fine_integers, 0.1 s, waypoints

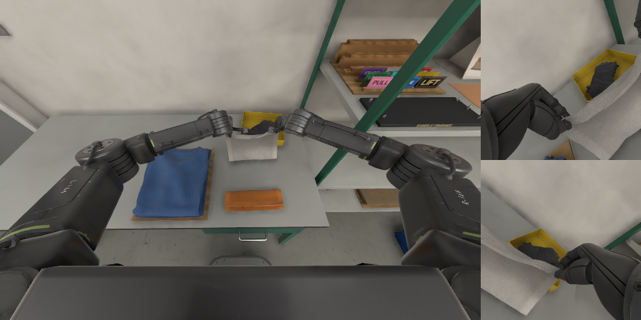R 625 -161 327, 14 5 -99, 99 0 14, 2, tips 14 45 103, 17 59 105, 4 61 105, -11 55 102, -23 57 91. L 624 44 327, 14 -5 -99, -99 -2 -14, 0, tips 13 -26 104, 18 -39 104, 3 -39 106, -11 -38 102, -23 -40 91. Base. Head 0 54. Camera 128 -1 824, 58 0 -82, 0 -100 0
62523,-16053,32677,21712,21779,2096,192,1417,4532,10264,1749,5878,10516,357,6090,10497,-1085,5504,10225,-2337,5713,9130,62374,4357,32678,-21848,21556,-2106,19,1303,-2603,10382,1791,-3880,10437,303,-3884,10580,-1080,-3792,10204,-2308,-3986,9144,0,0,0,-15,9510

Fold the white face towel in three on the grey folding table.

59647,-16042,30628,21831,21850,2320,0,1726,7130,8611,1695,4041,9957,382,5250,10260,-1084,5568,10224,-2318,5737,9164,59506,4277,30632,-21893,21728,-2326,0,1700,-5795,8852,1483,-2130,9488,475,-2819,9970,-1078,-3855,10200,-2361,-4005,9221,-27,-68,-1,82,9467
